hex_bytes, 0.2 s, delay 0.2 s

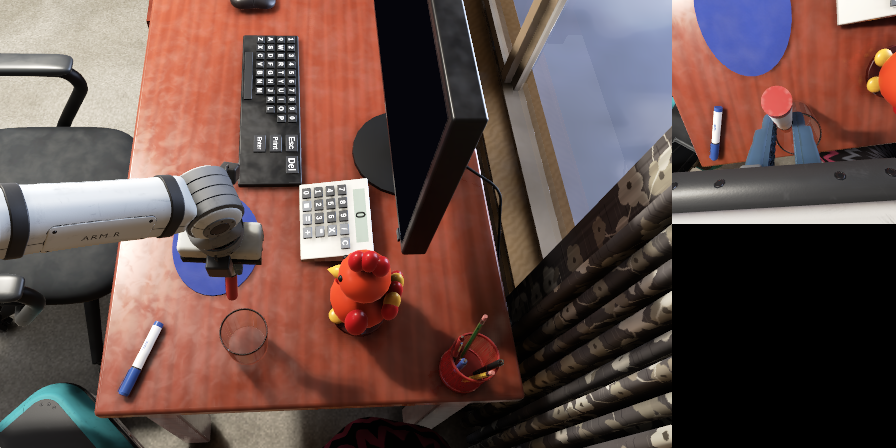R -119 812 346, 0 100 6, 100 0 -2, 15. Camera 1752, 5 89 46, 100 -6 0

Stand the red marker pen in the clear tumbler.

72984B7EE8039DB82DF10
